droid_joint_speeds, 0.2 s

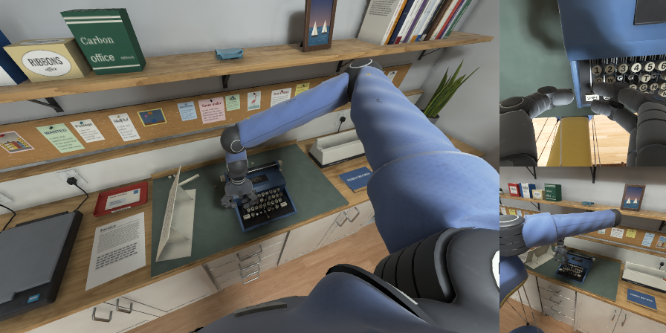R joints 94 36 -113 126 -71 -10 -85, 562 -142 120, 0 1 -100, -12 -99 -1, 26, tips 0 -25 158, 15 24 160, -15 23 160. Torso joints 799. Base. Head -20 45. Camera 133 -36 817, 66 -24 -71, -34 -94 0

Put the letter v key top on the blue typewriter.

[-0.04, -0.43, 0.11, -0.37, -0.02, 0.14, 0.09, 0.86, 0.000, 0.006, 0.000, 0.000, -0.010, 0.000, 0.000, -0.010, 0.000, 0.059, 0.000, 0.000, 0.00, 0.00, 0.00]
